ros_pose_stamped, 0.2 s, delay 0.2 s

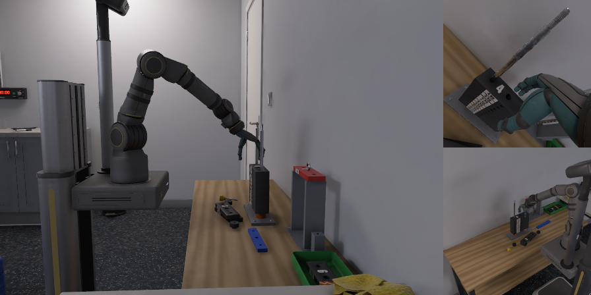R 501 112 234, 0 0 -100, 100 2 0, 63, tips 13 1 105, 19 76 105, 5 77 106. Base. Camera 351 -1188 438, 3 99 -13, 100 -3 0
pose: {position: {x: 0.5014, y: 0.1115, z: 0.2343}, orientation: {x: 0.700, y: 0.714, z: 0.001, w: 0.002}}
gripper: {position: 0.0628}
thumb: {thumb_x: 0.0130, thumb_y: 0.0014, thumb_z: 0.1045}
index: {index_x: 0.0195, index_y: 0.0764, index_z: 0.1055}
middle: {middle_x: 0.0050, middle_y: 0.0772, middle_z: 0.1057}
base: {forward: 0.0000, left: 0.0000, turn_left: 0.000}

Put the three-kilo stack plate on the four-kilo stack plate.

pose: {position: {x: 0.4392, y: 0.1078, z: 0.1837}, orientation: {x: 0.679, y: 0.734, z: -0.004, w: 0.005}}
gripper: {position: 0.0626}
thumb: {thumb_x: 0.0131, thumb_y: 0.0016, thumb_z: 0.1046}
index: {index_x: 0.0195, index_y: 0.0762, index_z: 0.1055}
middle: {middle_x: 0.0050, middle_y: 0.0770, middle_z: 0.1057}
base: {forward: 0.0000, left: 0.0001, turn_left: 0.000}
